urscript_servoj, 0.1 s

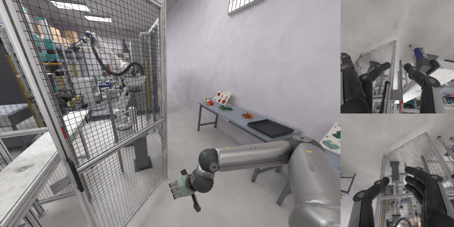R joints 90 71 -101 137 -65 -40 59, 486 -283 1106, 57 0 -82, 0 100 0, 35, tips 0 -27 145, 23 26 146, 0 26 146, -23 25 147. L joints 103 58 -115 134 -70 -24 73, 450 252 1081, 34 0 -94, 0 100 0, 30, tips 0 25 145, 23 -101 131, 0 -23 147, -23 -99 132. Torso joints 905. Base. Head -28 22. Camera 135 -43 1669, 82 -44 -38, -47 -88 0
servoj([1.5662, 1.2324, -1.7632, 2.3968, -1.1328, -0.6915, 1.0217]) # right
rq_move(185) # right
set_thumb([0.000, -0.027, 0.145]) # right
set_index([0.023, 0.026, 0.146]) # right
set_middle([0.000, 0.026, 0.146]) # right
set_ring([-0.023, 0.025, 0.147]) # right
servoj([1.7924, 1.0102, -2.0061, 2.3464, -1.2143, -0.4192, 1.2766]) # left
rq_move(195) # left
set_thumb([0.000, 0.025, 0.145]) # left
set_index([0.023, -0.101, 0.131]) # left
set_middle([0.000, -0.023, 0.147]) # left
set_ring([-0.023, -0.099, 0.132]) # left
set_torso([0.905])
set_base([0.000, 0.000, 0.0000])
set_head([-0.4897, 0.3862])

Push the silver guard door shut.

servoj([1.5626, 1.2352, -1.7634, 2.3857, -1.1205, -0.6864, 1.0050]) # right
rq_move(183) # right
set_thumb([0.000, -0.028, 0.145]) # right
set_middle([0.000, 0.025, 0.146]) # right
set_ring([-0.023, 0.026, 0.147]) # right
servoj([1.7904, 0.9999, -2.0051, 2.3368, -1.2141, -0.4156, 1.2779]) # left
set_index([0.023, -0.103, 0.129]) # left
set_middle([0.000, -0.022, 0.146]) # left
set_ring([-0.023, -0.103, 0.128]) # left
set_base([0.009, -0.012, 0.0224])
